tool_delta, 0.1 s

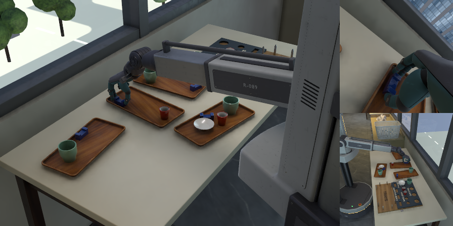R -205 904 1452, 0 100 0, -80 0 60, 46, tips 16 17 122, 24 78 123, 6 77 123, -8 28 70, -16 30 60. Base. Camera 1755, -1 56 83, 100 2 0

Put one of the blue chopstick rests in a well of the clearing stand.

R497499484500500501486t500513497i499494499m500491498r500499496l501500499 B500500500
